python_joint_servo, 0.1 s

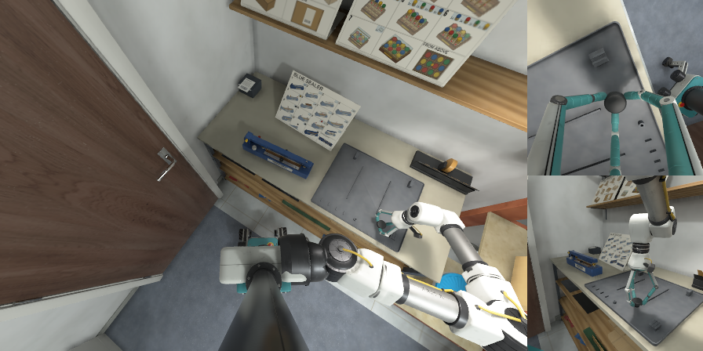R joints 71 121 -103 106 -88 58 72, 162 -607 60, 0 0 -100, -3 100 0, 38, tips 0 -25 198, 22 13 199, -22 13 199. Torso joints 399. Base. Camera 39 -14 1098, 36 0 -93, -3 -100 -1
arm.servo_j([1.231, 2.109, -1.792, 1.855, -1.538, 1.015, 1.261])
arm.gripper.move(0.038)
arm.move_thumb(0.000, -0.025, 0.198)
arm.move_index(0.022, 0.013, 0.199)
arm.move_middle(-0.022, 0.013, 0.199)
torso.move(0.399)
base.move(0.000, 0.000, 0.000)

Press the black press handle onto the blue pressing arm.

arm.servo_j([1.217, 2.021, -1.689, 1.883, -1.557, 1.097, 1.389])
arm.gripper.move(0.023)
arm.move_thumb(0.000, -0.010, 0.195)
arm.move_index(0.003, 0.001, 0.192)
arm.move_middle(-0.003, 0.001, 0.192)
